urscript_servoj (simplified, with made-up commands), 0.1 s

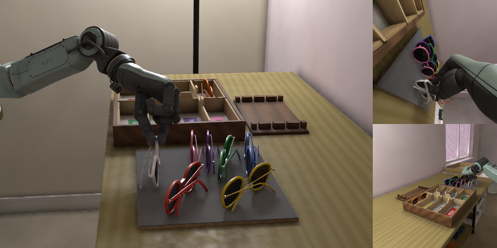R joints 25 1 113 -28 -58 -22, 527 -337 81, -5 -71 -70, 96 -23 16, 0, tips 19 43 149, 23 60 150, 8 52 87, -13 49 78. Torso joints 601. Base. Camera 426 -1301 467, 15 93 -35, 99 -16 0
servoj([0.4442, 0.0166, 1.9804, -0.4943, -1.0180, -0.3927])
rq_move(255)
set_thumb([0.019, 0.043, 0.149])
set_index([0.023, 0.060, 0.150])
set_middle([0.008, 0.052, 0.087])
set_ring([-0.013, 0.049, 0.078])
set_torso([0.601])
set_base([0.000, 0.000, 0.0000])

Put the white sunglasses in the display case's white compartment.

servoj([0.4441, 0.0462, 2.0484, -0.4697, -1.1046, -0.4437])
set_thumb([0.021, 0.055, 0.145])
set_index([0.024, 0.056, 0.148])
set_middle([0.008, 0.052, 0.083])
set_ring([-0.013, 0.049, 0.075])
